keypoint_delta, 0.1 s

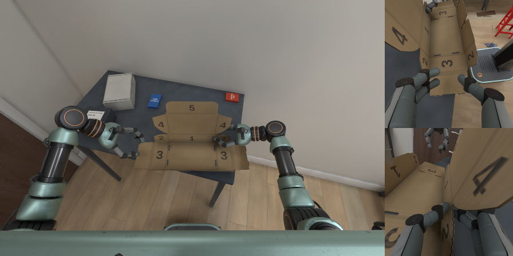R 100 613 383, -92 35 14, 1 -36 93, 0, tips 0 -7 144, 12 13 145, -12 4 144. L -211 568 308, 62 79 3, -14 14 -98, 33, tips 0 26 146, 12 -25 146, -12 -25 146. Base. Head 0 55. Camera 1445, 0 82 57, 100 0 0

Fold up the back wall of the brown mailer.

R500509482499494517499487514t500525485i500479490m500482490 L500500500499501496501500505t500500500i500500500m500500500 B500500500 E500500
